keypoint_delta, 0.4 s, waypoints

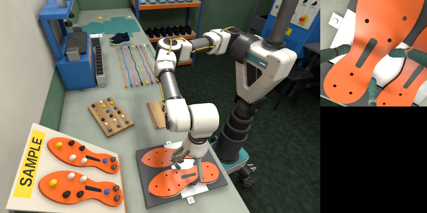R 122 650 349, -1 100 0, -28 0 96, 71, tips 0 -51 201, 31 19 200, -35 18 202. Base. Camera 1529, 1 67 74, 100 -2 0

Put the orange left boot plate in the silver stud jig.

R500510501496500514504501485t500508499i501495500m499496500 B500500500
